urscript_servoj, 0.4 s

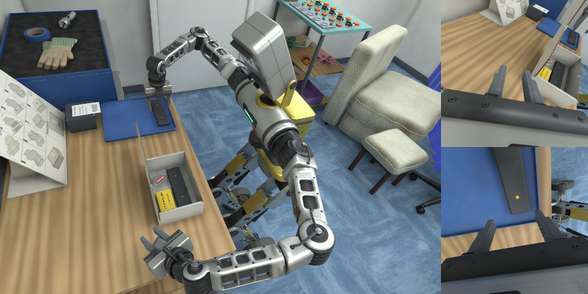R joints 122 70 -119 114 -79 87 -50, 385 -320 107, 0 0 -100, -100 -3 0, 72. L joints 106 69 -112 78 -20 59 -78, 534 306 178, 37 -82 -44, -91 -42 3, 30. Torso joints 295. Base. Camera 535 647 902, -31 -61 -73, -93 35 10
servoj([2.1332, 1.2166, -2.0691, 1.9884, -1.3833, 1.5268, -0.8771]) # right
rq_move(88) # right
servoj([1.8538, 1.2062, -1.9586, 1.3614, -0.3511, 1.0345, -1.3693]) # left
rq_move(186) # left
set_torso([0.295])
set_base([0.000, 0.000, 0.0000])

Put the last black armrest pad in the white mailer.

servoj([2.0952, 1.3882, -2.1010, 1.9110, -1.4899, 1.5315, -1.0994]) # right
servoj([1.8507, 1.2059, -1.9589, 1.3604, -0.3499, 1.0335, -1.3724]) # left
rq_move(185) # left
set_torso([0.296])
